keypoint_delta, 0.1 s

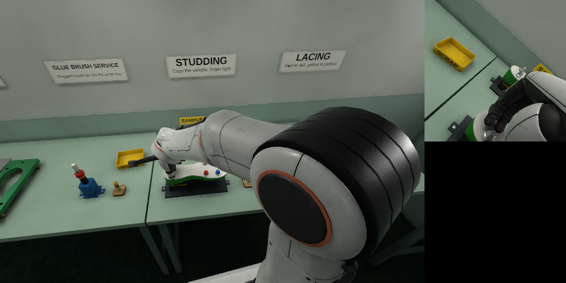R -165 615 506, 1 100 0, -27 1 96, 22, tips 21 45 177, 34 88 178, 9 88 178, -14 57 94, -30 55 84. Base. Camera 761, 0 67 75, 100 0 0

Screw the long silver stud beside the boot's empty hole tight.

R502498500505501498491501502t499500500i500500500m500500500r500500500l500500500 B500500500
